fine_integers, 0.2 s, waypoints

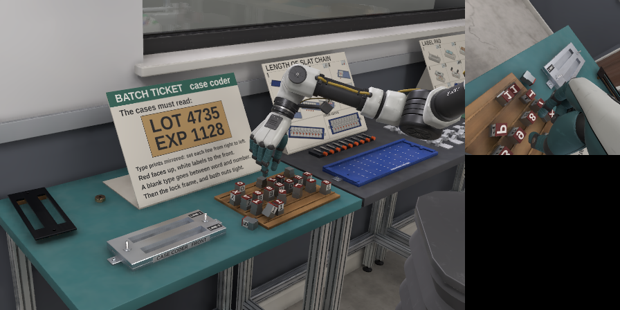R 429 -468 102, 5 -8 -100, 43 90 -5, 13, tips 15 27 125, 16 67 125, 7 43 74, -10 40 66, -22 39 60. Base. Camera 335 744 637, 14 -91 -38, -98 -17 5
42908,-46821,10189,6724,29998,-1047,1302,1527,2697,12467,1552,6679,12535,660,4318,7419,-980,4018,6614,-2158,3906,5981,0,0,0

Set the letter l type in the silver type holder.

38704,-49777,9412,6007,30528,-436,1314,1500,2641,12397,1543,6696,12534,657,4313,7423,-980,4018,6622,-2137,3910,5909,3,-5,3
